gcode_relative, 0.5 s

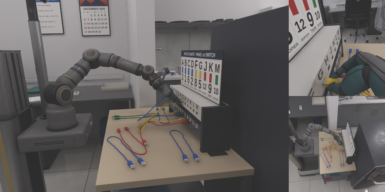R 630 -50 149, 76 -2 -65, -16 -98 -15, 1, tips 10 29 104, 13 49 105, 5 38 53. Base. Camera 352 -933 394, 12 97 -23, 99 -13 -3

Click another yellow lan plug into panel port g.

G91 G1 X7.9 Y1.2 Z0.1 A2.5 B-0.1 C-2.2 S0.0
M100 (thumb) 0.5 -0.8 1.0
